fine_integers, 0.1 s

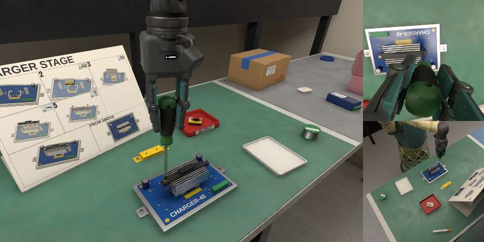R 694 41 230, 0 1 -100, 12 99 1, 31. Base. Camera 341 163 440, 79 -34 -51, -38 -92 3
69405,4089,23036,-1949,-31331,-200,3089,0,0,0

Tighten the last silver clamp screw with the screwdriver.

70095,3487,24460,-2147,-31432,-82,2222,-3,12,-4
